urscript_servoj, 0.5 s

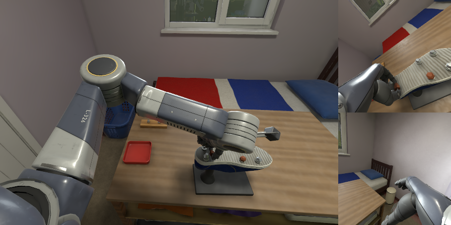R joints 96 53 -10 121 66 -103 29, 302 -502 373, 61 8 -79, 60 -70 39, 96, tips 15 -12 123, 21 106 124, 4 106 125, -13 107 122, -28 104 102. L joints 11 105 -97 99 70 -94 112, 469 18 199, -2 -1 -100, -91 -42 2, 9, tips 15 -30 124, 15 -65 125, 6 -44 66, -9 -41 58, -21 -41 52. Torso joints 544. Base. Head 22 39. Camera 112 30 637, 72 29 -63, 37 -93 0
servoj([1.6678, 0.9264, -0.1813, 2.1159, 1.1534, -1.7979, 0.4997]) # right
rq_move(0) # right
set_thumb([0.015, -0.012, 0.123]) # right
set_index([0.021, 0.106, 0.124]) # right
set_middle([0.004, 0.106, 0.125]) # right
set_ring([-0.013, 0.107, 0.122]) # right
set_little([-0.028, 0.104, 0.102]) # right
servoj([0.1847, 1.8268, -1.7010, 1.7230, 1.2267, -1.6446, 1.9598]) # left
rq_move(231) # left
set_thumb([0.015, -0.030, 0.124]) # left
set_index([0.015, -0.065, 0.125]) # left
set_middle([0.006, -0.044, 0.066]) # left
set_ring([-0.009, -0.041, 0.058]) # left
set_little([-0.021, -0.041, 0.052]) # left
set_torso([0.544])
set_base([0.000, 0.000, 0.0000])
set_head([0.3783, 0.6826])

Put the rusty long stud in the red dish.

servoj([1.6674, 0.9282, -0.1812, 2.1153, 1.1535, -1.7982, 0.5008]) # right
servoj([0.2026, 1.8796, -1.6644, 1.7072, 1.2790, -1.6560, 1.9150]) # left
rq_move(255) # left
set_thumb([0.015, -0.041, 0.121]) # left
set_index([0.016, -0.056, 0.122]) # left
set_middle([0.006, -0.044, 0.063]) # left
set_ring([-0.010, -0.042, 0.057]) # left
set_little([-0.022, -0.042, 0.051]) # left
